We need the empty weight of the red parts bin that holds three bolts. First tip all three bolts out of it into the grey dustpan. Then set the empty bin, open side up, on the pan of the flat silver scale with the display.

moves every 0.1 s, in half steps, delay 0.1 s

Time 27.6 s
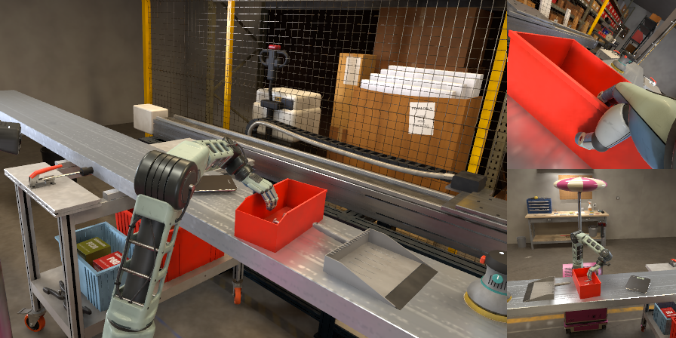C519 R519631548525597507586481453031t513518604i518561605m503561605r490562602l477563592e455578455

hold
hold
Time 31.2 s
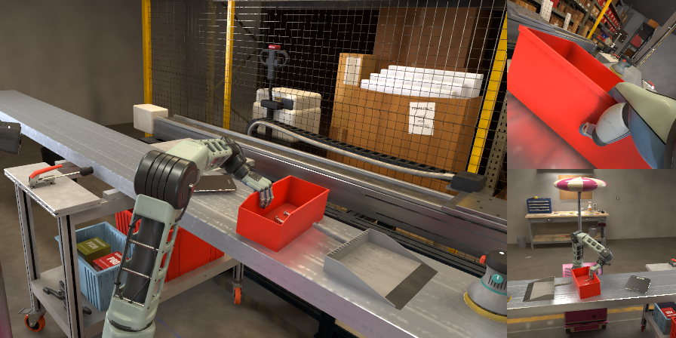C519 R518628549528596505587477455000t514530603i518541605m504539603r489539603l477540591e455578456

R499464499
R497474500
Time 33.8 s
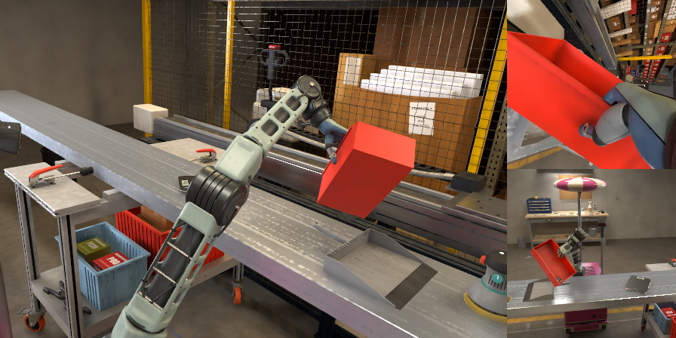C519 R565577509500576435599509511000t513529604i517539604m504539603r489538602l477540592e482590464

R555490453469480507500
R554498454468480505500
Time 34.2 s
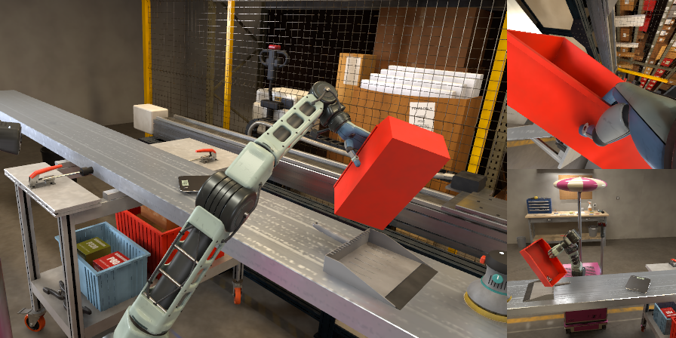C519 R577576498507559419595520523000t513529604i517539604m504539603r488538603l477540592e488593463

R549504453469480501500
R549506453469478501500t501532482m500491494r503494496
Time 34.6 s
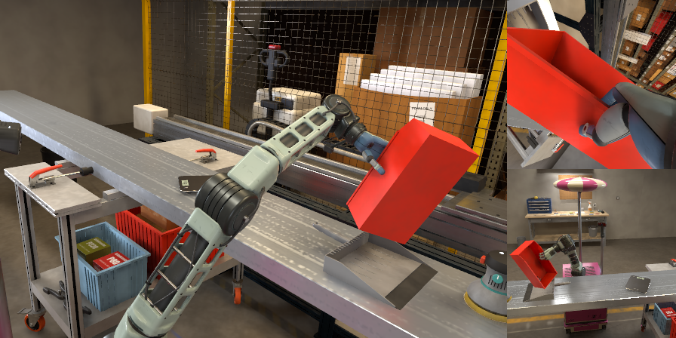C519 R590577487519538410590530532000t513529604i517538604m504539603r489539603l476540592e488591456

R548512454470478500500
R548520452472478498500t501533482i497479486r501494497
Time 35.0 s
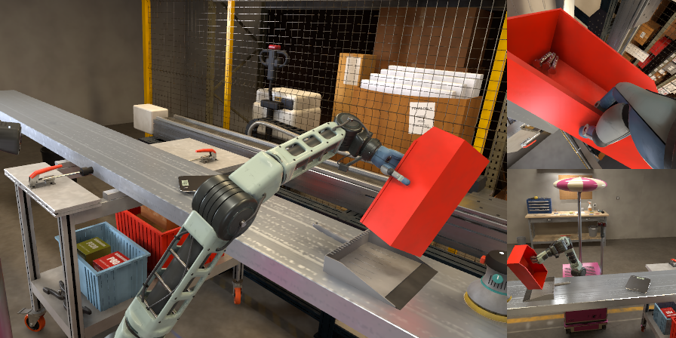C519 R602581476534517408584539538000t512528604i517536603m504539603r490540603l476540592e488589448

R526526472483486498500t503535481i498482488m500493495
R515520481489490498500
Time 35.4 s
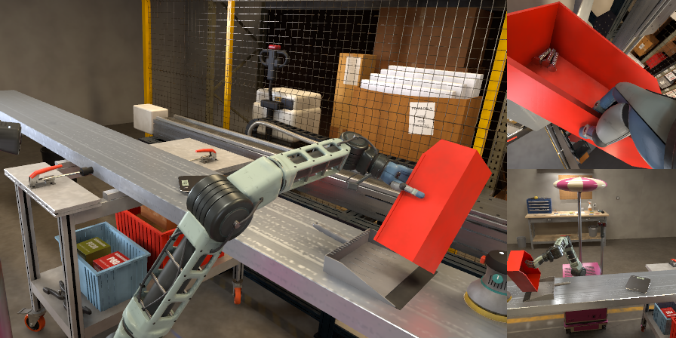C519 R608587471543506410580544541000t512528604i517536603m504539603r490540603l476540592e485588443

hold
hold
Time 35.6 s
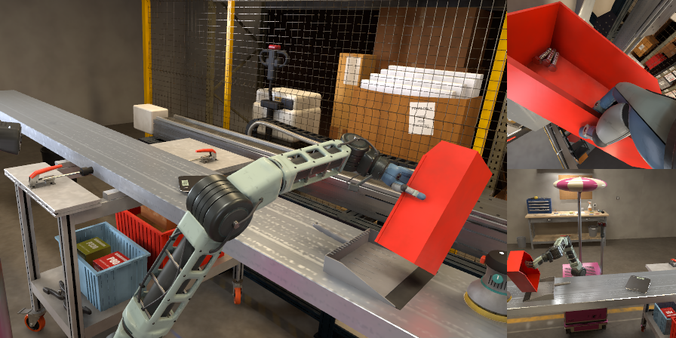C519 R608587471543506410580544541000t512528604i517537603m504539603r490540603l476540592e485588442

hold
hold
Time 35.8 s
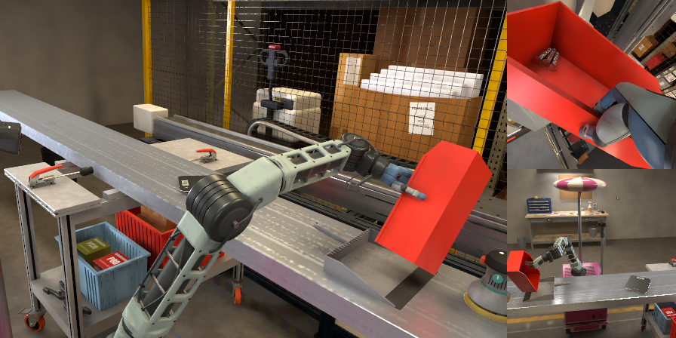C519 R608587471543506410580544541000t512528604i517537603m504539603r490540603l476540592e485587442

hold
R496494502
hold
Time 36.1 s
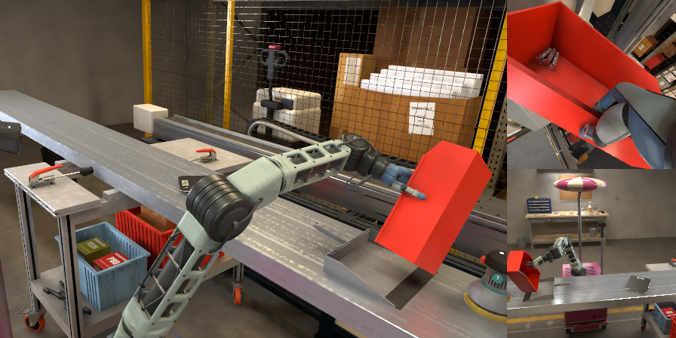C519 R608587471543506410580544541000t512528604i517536603m504539603r490540603l476540592e485587442

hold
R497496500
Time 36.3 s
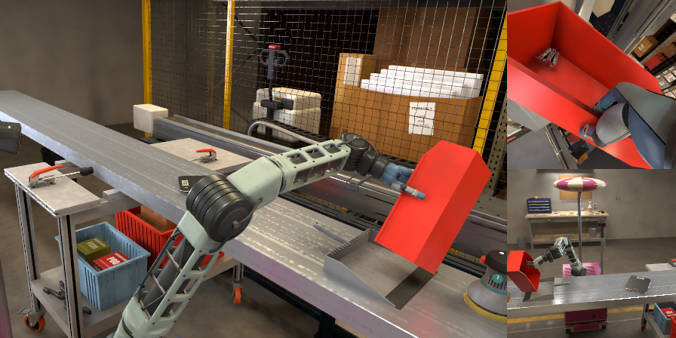C519 R608587471543506410580544541000t512528604i517537603m504539603r490540603l476540592e485587442

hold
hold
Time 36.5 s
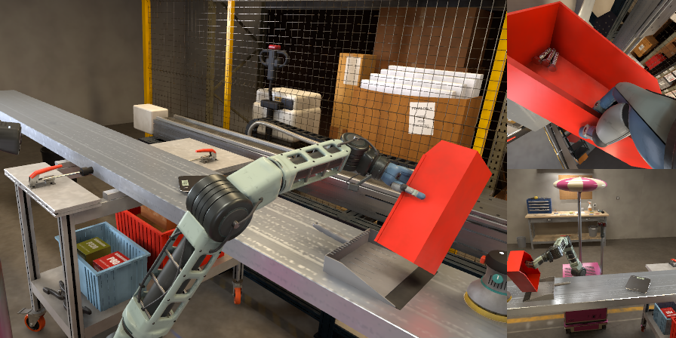C519 R608587471543506410580544541000t512528604i517537603m504539603r490540603l476540592e485588442

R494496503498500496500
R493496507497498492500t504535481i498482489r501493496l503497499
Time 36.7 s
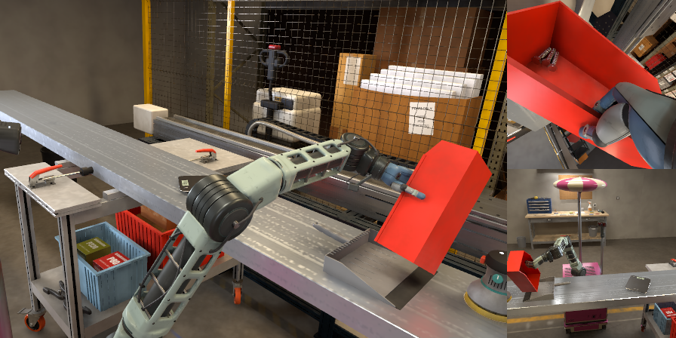C519 R608587471543506410580544541000t512528604i517536603m504539603r490540603l476540592e485588442

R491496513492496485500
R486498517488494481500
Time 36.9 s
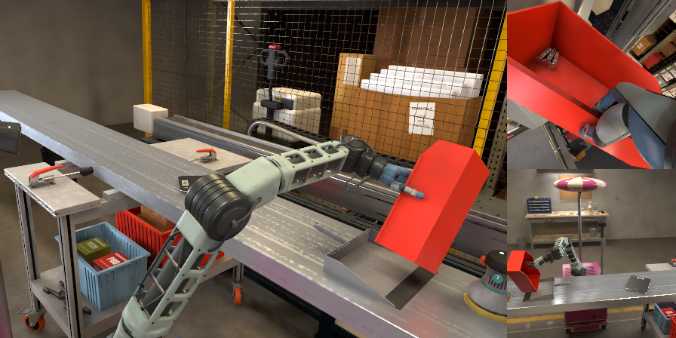C519 R607587472544502410581542541000t512528604i517537603m504539603r489540603l477540592e484587442

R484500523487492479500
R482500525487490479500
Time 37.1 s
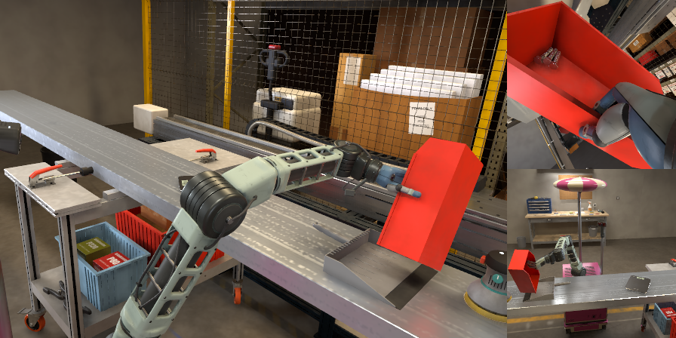C519 R606587474547495412583538541000t512528604i517537603m504539603r489540603l477539592e482586443

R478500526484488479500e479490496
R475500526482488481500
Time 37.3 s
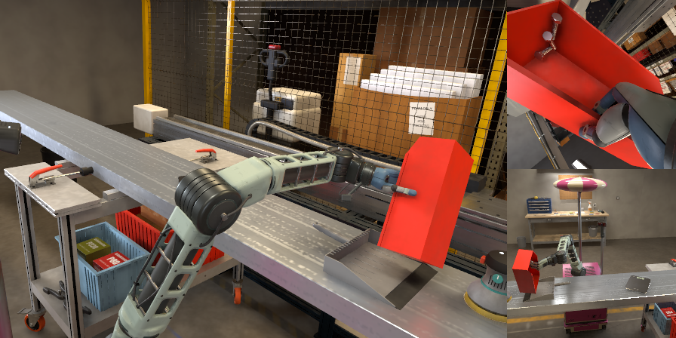C519 R605587477549486414584534543000t512528604i517537603m504539603r489540603l477540592e479585443

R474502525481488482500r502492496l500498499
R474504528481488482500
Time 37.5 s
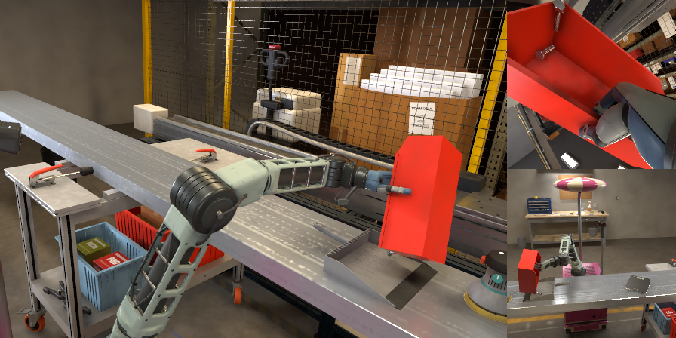C519 R602587480552477418584532544000t512528604i517537603m504539603r489540603l477539592e476584442

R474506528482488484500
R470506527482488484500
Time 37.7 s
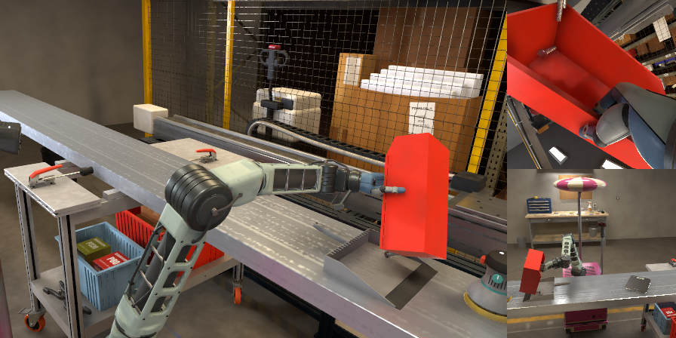C519 R600588484554468422584530546000t512528604i517537603m504539603r487539602l477539591e474582443

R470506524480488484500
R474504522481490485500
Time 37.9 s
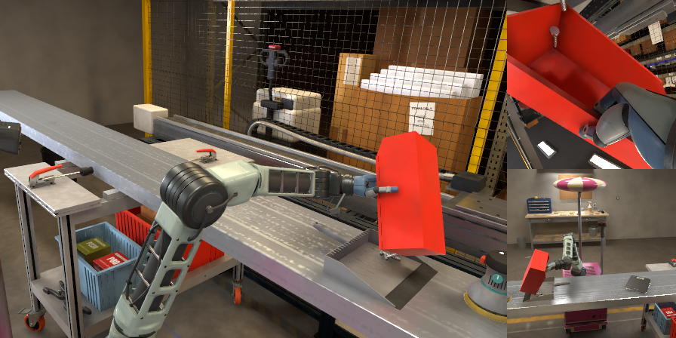C519 R597589487556459428583529548000t512528604i517537604m504539603r487539602l477539591e471582443

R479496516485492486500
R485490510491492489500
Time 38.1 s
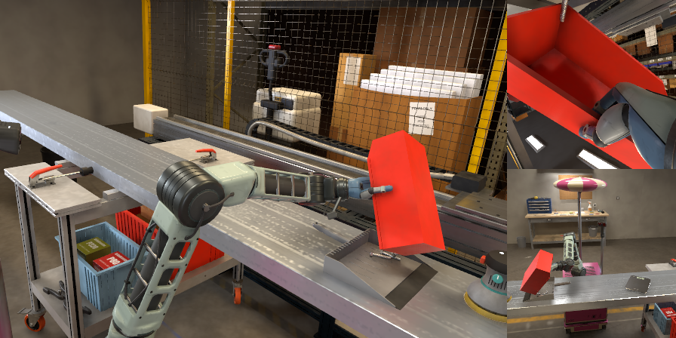C519 R594589490556451433583528549000t512528604i517537604m504539603r487539602l477539591e469581443

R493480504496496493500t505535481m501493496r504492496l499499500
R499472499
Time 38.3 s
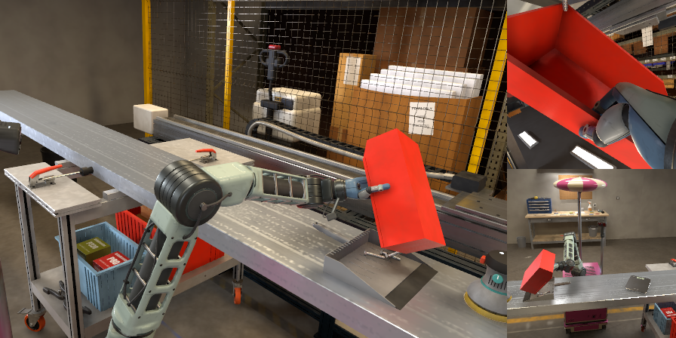C519 R593588491556448436582527550000t512528604i517537604m504539603r488539602l477539591e468580443

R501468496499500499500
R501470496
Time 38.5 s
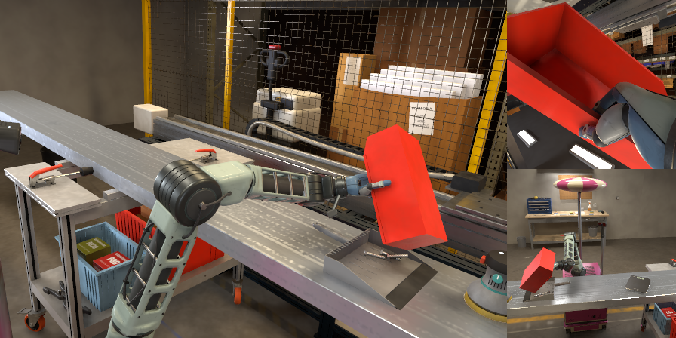C519 R594585491556447436582527550000t512528604i517537604m502539603r490539602l477539592e468580443

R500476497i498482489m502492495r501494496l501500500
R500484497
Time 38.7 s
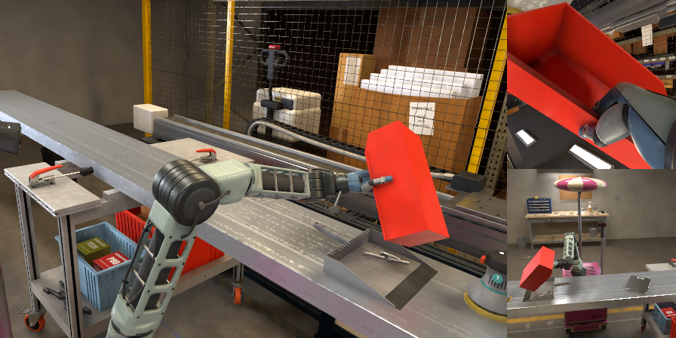C519 R594582490556447437582527550000t512528604i517537604m502539603r490539602l477539592e467580443

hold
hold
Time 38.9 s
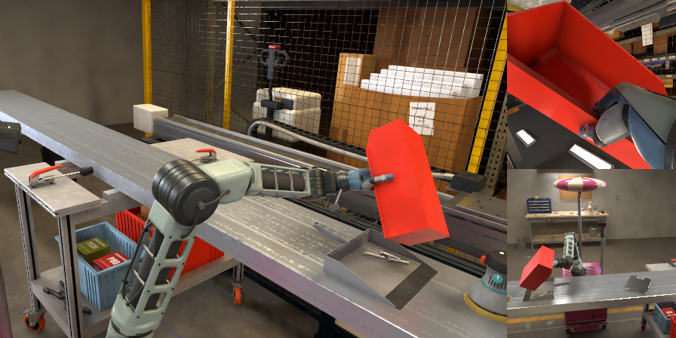C519 R594581490556447437582527550000t513528604i517537604m504539603r489539602l477539592e467580443

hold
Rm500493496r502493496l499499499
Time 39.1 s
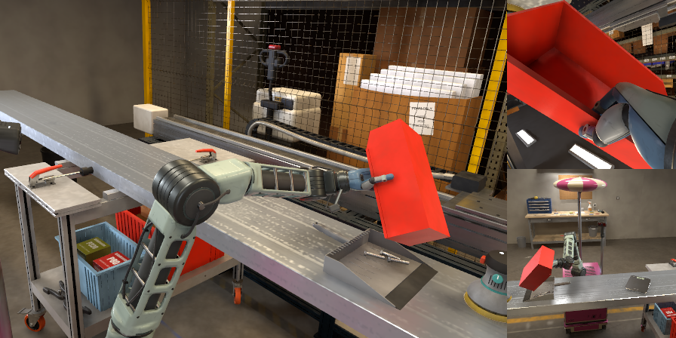C519 R594581490556447437582527550000t513528604i517537604m504539603r489539602l478539592e467580443

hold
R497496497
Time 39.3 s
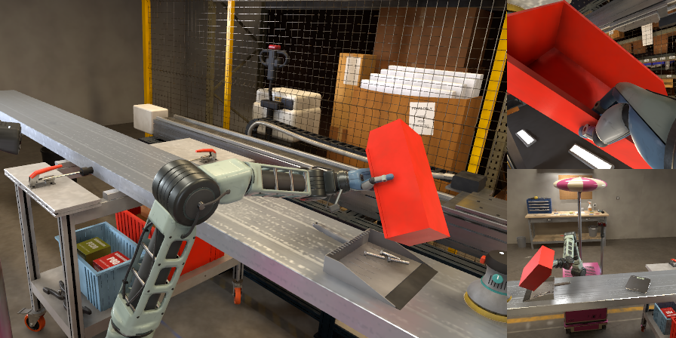C519 R594581490556447437582527550000t513528604i517537604m505539603r489539602l477539591e467580443

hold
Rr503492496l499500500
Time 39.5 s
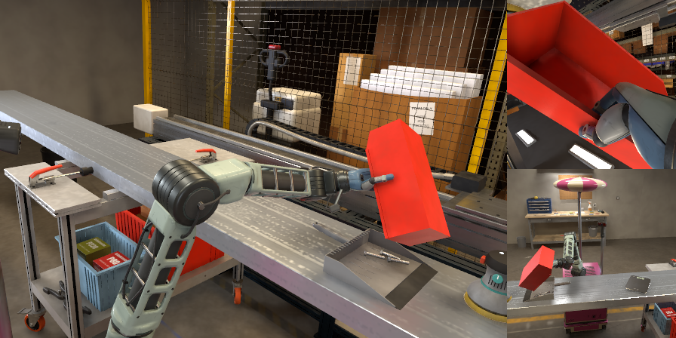C519 R594582490556447437582527550000t513528604i517537604m506539603r488539602l477539591e467580443

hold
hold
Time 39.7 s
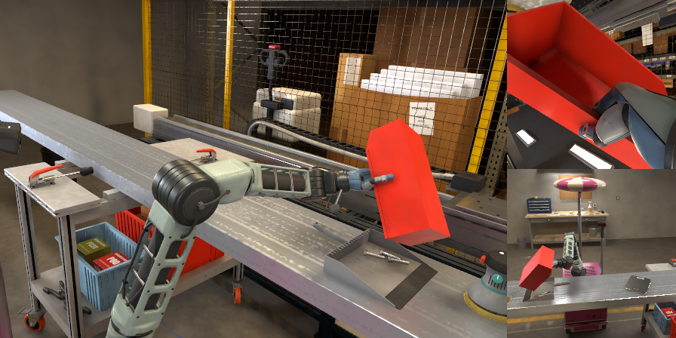C519 R594582490556447437582527550000t513528604i517537604m506539603r488539602l477539591e467580443

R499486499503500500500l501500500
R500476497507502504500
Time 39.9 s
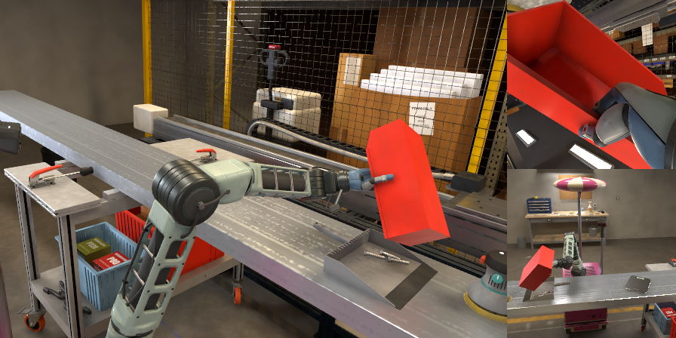C519 R595581490556447437582528550000t513528604i517537604m506539603r489539602l477540591e467580443

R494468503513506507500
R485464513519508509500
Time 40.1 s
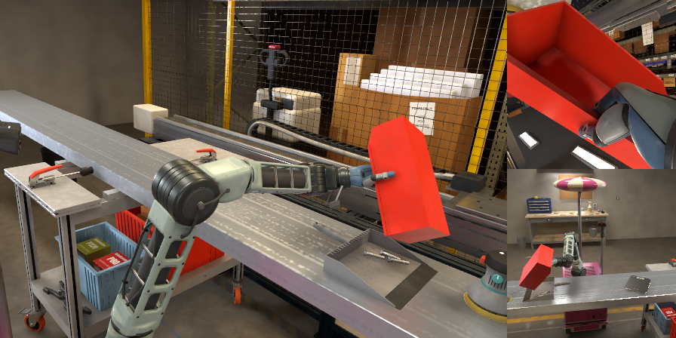C519 R595579490556451434582528550000t513528604i517537604m506539603r489539602l478540591e467580443

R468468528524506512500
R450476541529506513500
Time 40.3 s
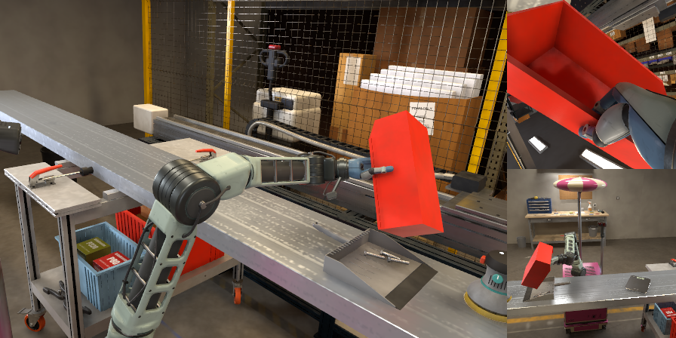C519 R593576492556458429583528549000t513528604i517537604m506539603r489539602l478540591e467580444

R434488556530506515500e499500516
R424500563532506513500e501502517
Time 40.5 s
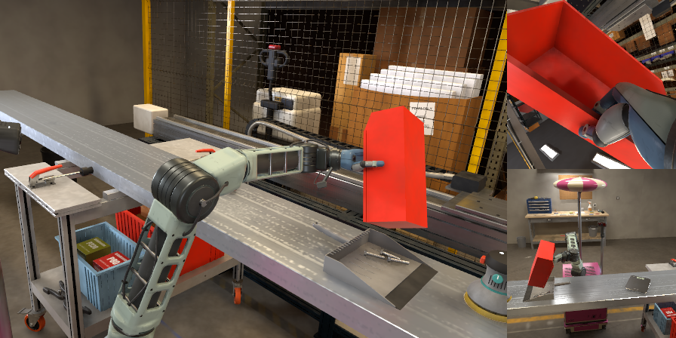C519 R587574497557470423582527551000t513528604i517537604m506539603r489539602l478540591e466580446

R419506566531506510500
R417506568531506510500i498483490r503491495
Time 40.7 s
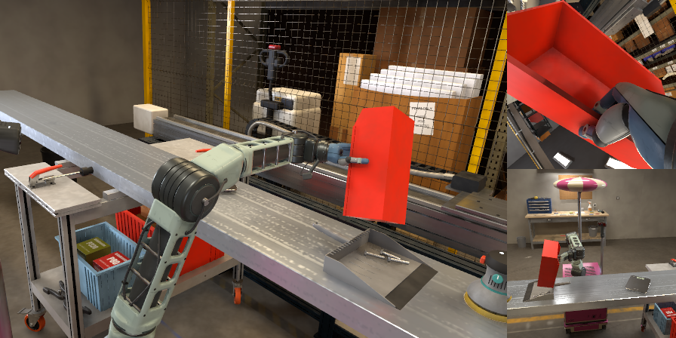C519 R579576504556482419582525552000t513528604i517537604m506538603r488539602l478540591e466580447

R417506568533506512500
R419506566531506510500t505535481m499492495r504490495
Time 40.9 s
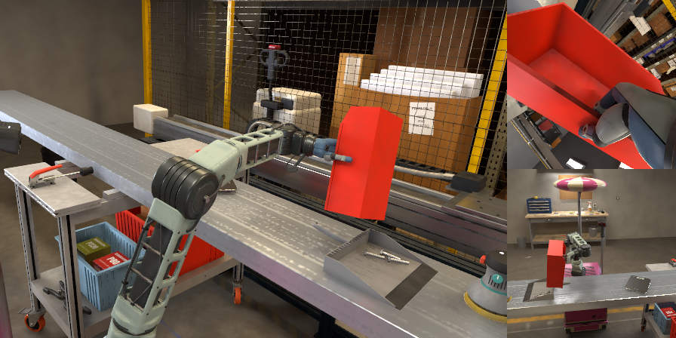C519 R570577512555495417582522553000t513528604i517537604m506538603r488539602l478540591e466580450

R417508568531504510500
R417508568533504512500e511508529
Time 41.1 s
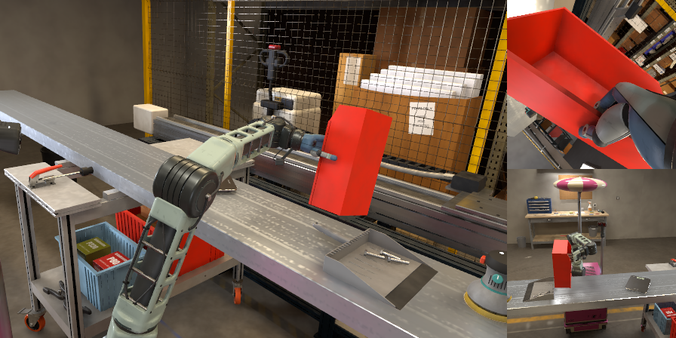C519 R561579519554507416582519554000t513528604i517537604m504538603r488538602l478540591e466581453

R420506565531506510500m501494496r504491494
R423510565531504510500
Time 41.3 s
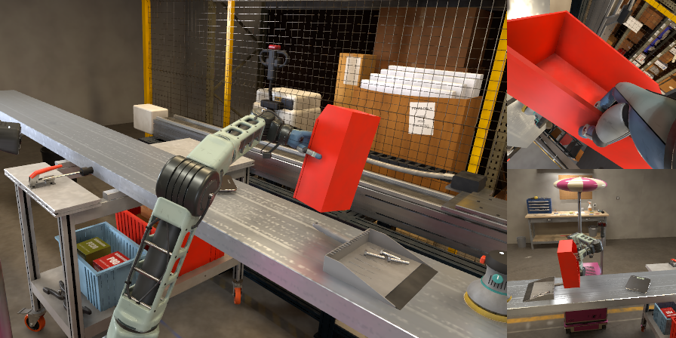C519 R552580527552520417582516555000t513528604i517537604m503538603r488538602l478540591e466582456

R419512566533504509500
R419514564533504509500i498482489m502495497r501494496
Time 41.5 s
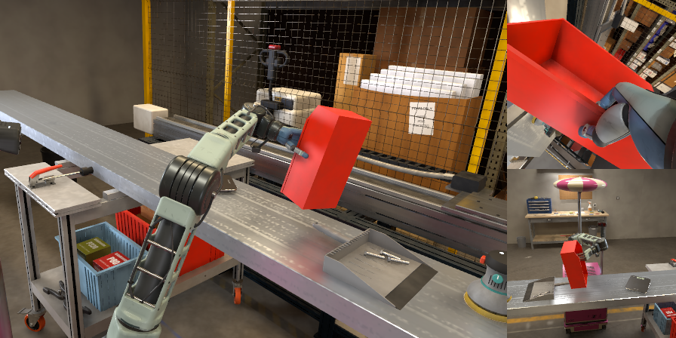C519 R544582535550532419582513556000t513528604i517537604m502538603r490538602l478540591e467583460

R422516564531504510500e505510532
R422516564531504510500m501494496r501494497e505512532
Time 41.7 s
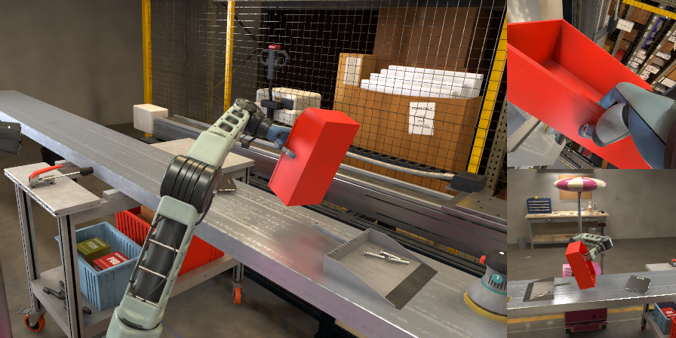C519 R535585542547544423582509556000t513528604i517537604m505539603r490539602l478540591e467584464

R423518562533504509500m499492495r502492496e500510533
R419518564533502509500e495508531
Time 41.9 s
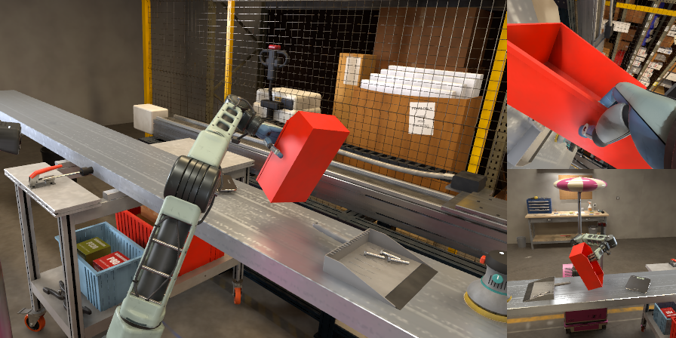C519 R527588550544555429583506556000t513528604i517538604m505539603r490539602l478541592e467585467

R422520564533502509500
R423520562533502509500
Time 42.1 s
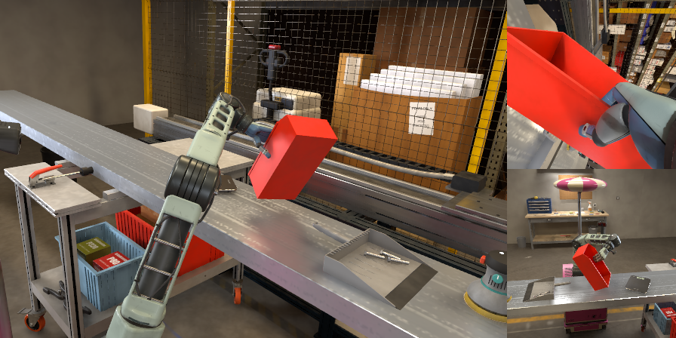C519 R518590557541565436583502555000t513529604i517539604m503539603r490539602l478541592e467586471

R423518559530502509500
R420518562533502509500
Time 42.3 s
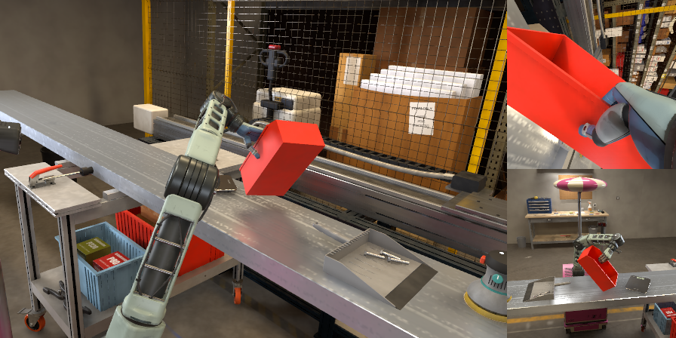C519 R509593564538574444584498555000t513529604i517539604m503539603r490538602l478541592e466587474

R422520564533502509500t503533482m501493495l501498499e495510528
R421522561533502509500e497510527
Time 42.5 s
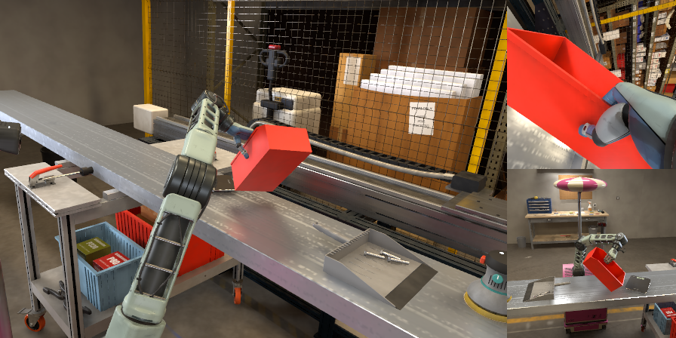C519 R501596572535581453584494554000t514529604i517539604m503539603r490538602l478541592e464587477

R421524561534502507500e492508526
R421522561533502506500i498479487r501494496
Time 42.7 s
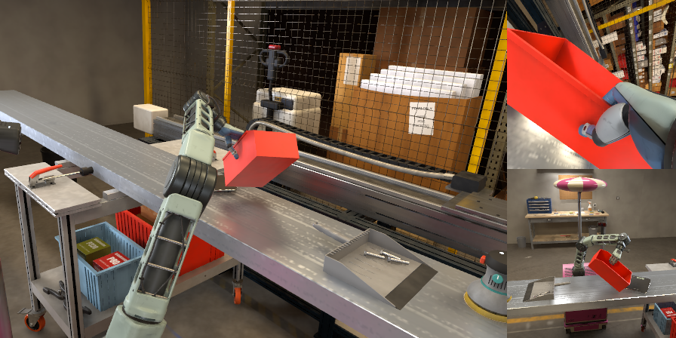C519 R492599579532588464585491552000t513529604i517539604m503539603r490538602l478540591e464589480

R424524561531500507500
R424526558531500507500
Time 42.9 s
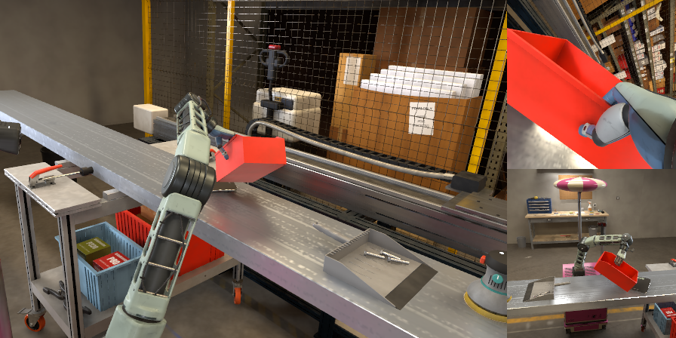C519 R484602587529592475586487550000t514529604i517539604m503539603r489538602l478540591e463590483

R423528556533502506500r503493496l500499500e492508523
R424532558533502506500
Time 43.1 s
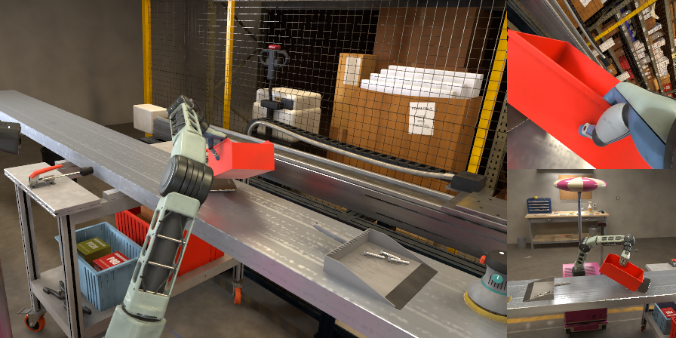C519 R475606594526596486586483548000t514529604i517539604m503539603r488537601l478539591e461590485

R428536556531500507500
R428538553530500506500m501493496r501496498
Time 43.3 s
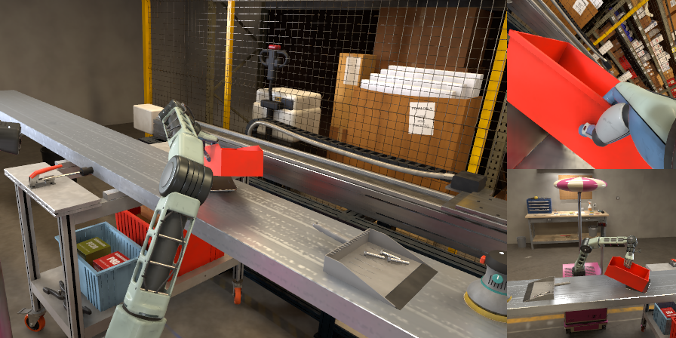C519 R467610601523597498587480545000t514529604i517539604m503539603r490537601l478539591e460592489

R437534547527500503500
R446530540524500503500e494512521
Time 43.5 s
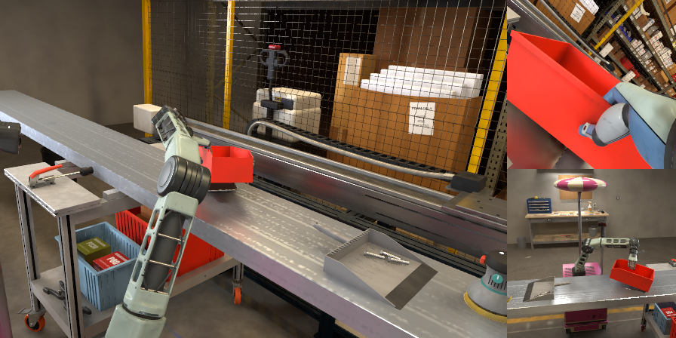C519 R459615607521597508587477543000t514530604i517540605m503539603r490537601l478539591e459592491

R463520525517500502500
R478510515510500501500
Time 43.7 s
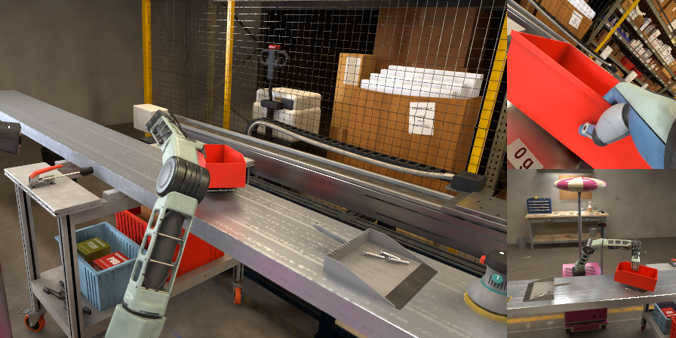C519 R454618612520597516588475541000t514530604i517540605m503539603r490537602l478539591e458594493

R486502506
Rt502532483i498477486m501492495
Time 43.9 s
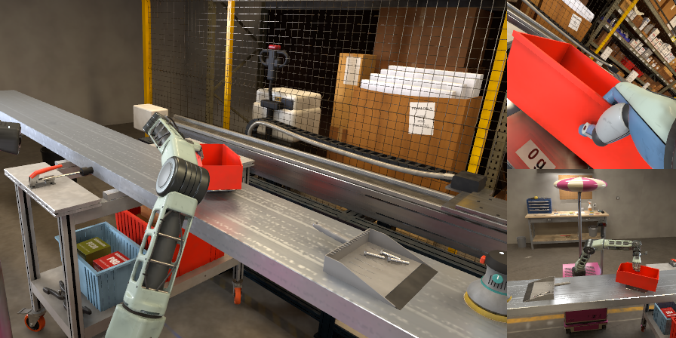C519 R452619613519596519588475540000t514530604i517540605m503539603r490537602l478539591e457594495

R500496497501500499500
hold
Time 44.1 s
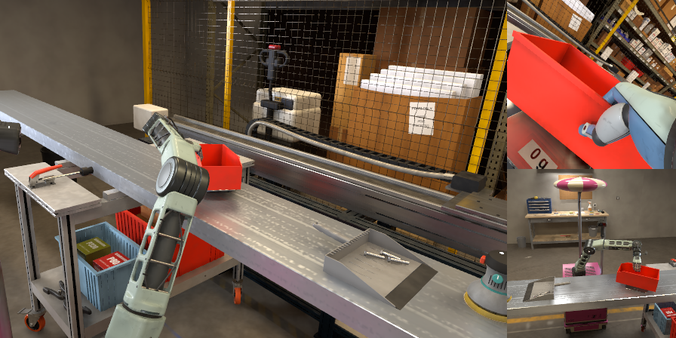C519 R452619614519596519588475540000t514530604i517540605m504539603r490537602l478539591e457594495

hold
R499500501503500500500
